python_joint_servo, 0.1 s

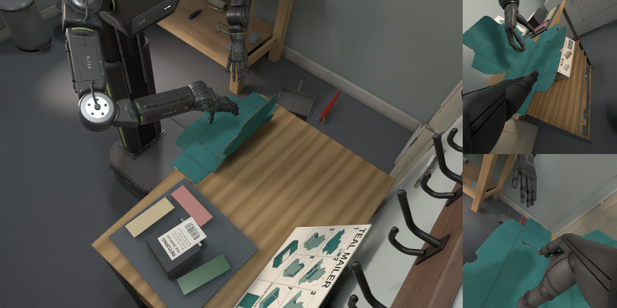R joints 57 38 -82 106 71 -47 -14, 433 -15 907, 0 2 -100, 20 98 2, 75, tips 13 -6 104, 17 80 107, 3 85 105, -10 84 102, -23 85 88. L joints 48 84 -101 135 15 -26 42, 299 226 874, 2 -1 -100, -71 71 -2, 25, tips 47 -87 63, 23 -121 82, 3 -129 86, -15 -121 81, -33 -101 74. Torso joints 800. Base. Camera 928 -659 1868, -31 47 -83, 77 64 7
right.servo_j([0.996, 0.659, -1.435, 1.850, 1.234, -0.826, -0.250])
right.gripper.move(0.075)
right.move_thumb(0.013, -0.006, 0.104)
right.move_index(0.017, 0.080, 0.107)
right.move_middle(0.003, 0.085, 0.105)
right.move_ring(-0.010, 0.084, 0.102)
right.move_little(-0.023, 0.085, 0.088)
left.servo_j([0.836, 1.464, -1.754, 2.358, 0.264, -0.454, 0.740])
left.gripper.move(0.025)
left.move_thumb(0.047, -0.087, 0.063)
left.move_index(0.023, -0.121, 0.082)
left.move_middle(0.003, -0.129, 0.086)
left.move_ring(-0.015, -0.121, 0.081)
left.move_little(-0.033, -0.101, 0.074)
torso.move(0.800)
base.move(0.000, 0.000, 0.000)

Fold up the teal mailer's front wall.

right.servo_j([0.971, 0.608, -1.442, 1.591, 1.458, -0.804, -0.647])
right.gripper.move(0.057)
right.move_thumb(0.013, 0.006, 0.105)
right.move_middle(0.003, 0.082, 0.106)
right.move_little(-0.023, 0.084, 0.088)
left.servo_j([0.527, 1.302, -1.725, 2.386, -0.393, -0.659, 1.257])
left.move_middle(0.003, -0.129, 0.085)
left.move_little(-0.033, -0.103, 0.072)
